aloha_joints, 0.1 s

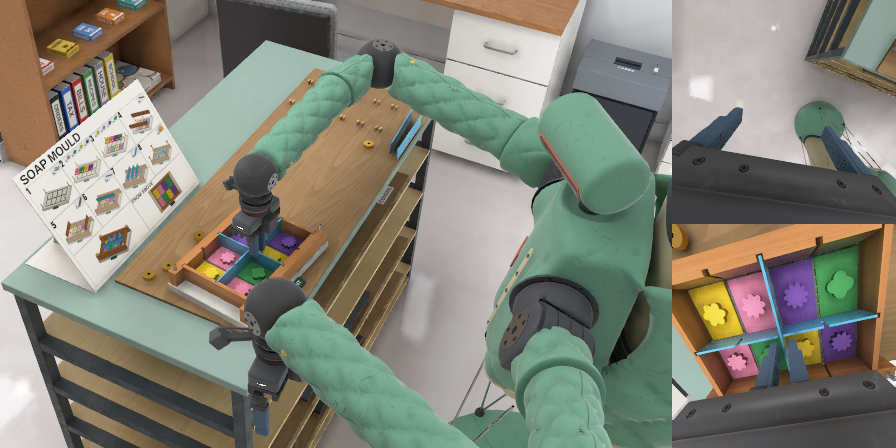R joints 97 25 -92 106 -85 88 -86, 699 52 80, 1 0 -100, -22 -97 0, 13. L joints 24 116 -8 128 119 -88 31, 467 510 263, 0 0 -100, 0 -100 0, 110. Torso joints 515. Base. Camera 202 1159 1289, 20 -70 -68, -95 -32 5
[0.412, 2.022, -0.140, 2.236, 2.078, -1.542, 0.533, 1.00, 1.688, 0.438, -1.614, 1.851, -1.483, 1.544, -1.507, 0.12, 0.515, 0.000, 0.000, 0.000]

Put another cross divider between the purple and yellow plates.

[0.410, 2.023, -0.138, 2.237, 2.078, -1.542, 0.534, 1.00, 1.704, 0.475, -1.603, 1.882, -1.464, 1.560, -1.460, 0.15, 0.515, 0.000, 0.000, 0.000]
